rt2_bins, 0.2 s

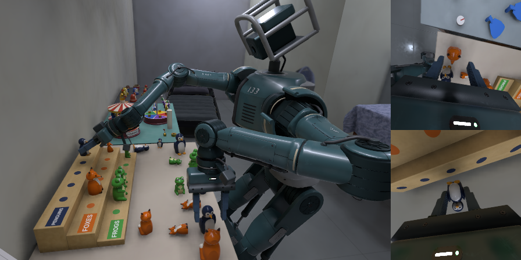R 717 -25 144, 84 1 -55, 4 100 7, 38. L 323 369 133, 0 19 -98, 100 -1 0, 56. Base. Camera 443 837 558, -15 -91 -38, -99 15 3

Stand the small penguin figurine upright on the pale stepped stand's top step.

0 132 130 126 119 127 133 189 124 133 125 128 127 134 125 128 128 128
